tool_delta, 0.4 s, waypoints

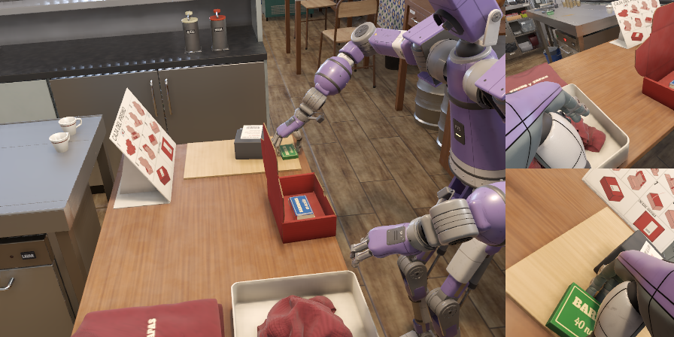R 81 918 1643, -1 100 7, -98 0 -20, 55, tips 16 10 124, 21 81 125, 4 80 126, -13 80 122. L 243 726 818, 8 91 41, 98 0 -20, 96, tips 15 12 123, 21 -106 124, 4 -106 126, -13 -107 122. Base. Camera 1764, -3 52 86, 100 6 0

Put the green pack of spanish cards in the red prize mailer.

R497500464500500500484t500521498i500489499m500492499r500497500 Li500500500m500500500r500500500 B500500500
